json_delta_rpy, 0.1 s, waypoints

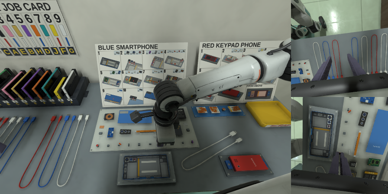R 346 -133 33, 0 -1 -100, 98 -22 0, 6. L 397 364 166, 0 0 -100, 20 98 0, 60. Base. Camera 147 -21 520, 66 -18 -73, -26 -97 0

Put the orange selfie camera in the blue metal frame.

{"right": {"position": {"x": -10.3, "y": 35.7, "z": 6.9}, "rotation": {"roll": 0.5, "pitch": -0.4, "yaw": 0.5}, "grip": 0.04}, "left": {"position": {"x": 0.3, "y": 0.1, "z": -0.3}, "rotation": {"roll": -0.2, "pitch": -0.1, "yaw": 0.1}}, "base": {"forward": -0.8, "left": 0.0, "turn_left": 0.0}}
